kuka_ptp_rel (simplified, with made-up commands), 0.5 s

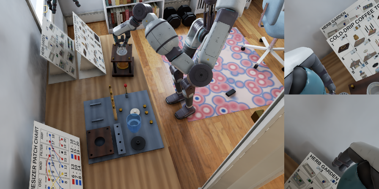R joints 93 44 -71 92 -121 78 -135, 817 -219 462, 0 0 -100, 100 0 0, 119, tips 21 -14 152, 30 130 154, 6 130 155. L joints 54 34 -52 126 30 -94 50, 580 25 295, 4 0 -100, -97 25 -4, 0, tips 22 -46 153, 24 -73 155, 8 -56 79. Torso joints 557. Base. Camera 881 1011 1162, -24 -55 -80, -91 41 -1

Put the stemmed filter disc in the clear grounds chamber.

L: PTP_REL {A1 -0.02, A2 -7.63, A3 -5.80, A4 -2.07, A5 -6.44, A6 -2.83, A7 3.94}
